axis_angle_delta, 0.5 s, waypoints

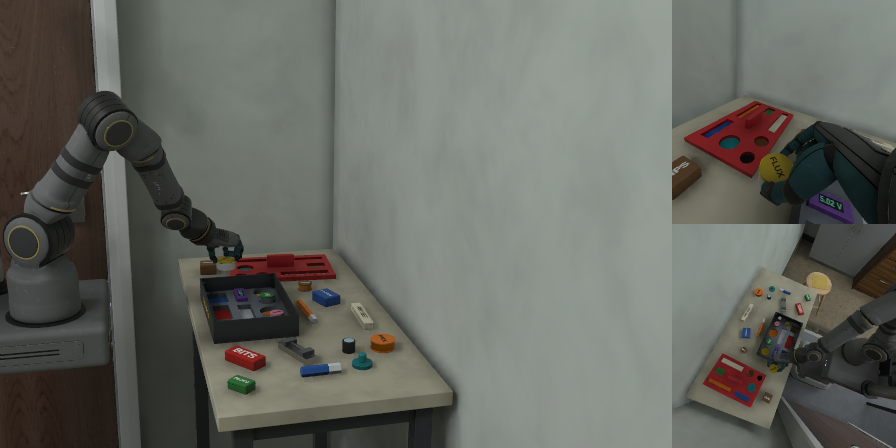R 441 245 79, 6 54 -84, 100 -5 3, 23, tips 13 14 104, 13 63 105, 5 37 56. Base. Camera 222 -1632 703, 24 93 -28, 97 -24 1

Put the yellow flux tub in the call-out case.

position: 6.0 -5.9 1.2; rotation: -0.04 -0.10 -0.99 31.4; gripper: 0.9; thumb: 0.1 1.1 -0.2; index: 0.1 -1.1 -0.2; middle: 0.0 0.1 -0.3
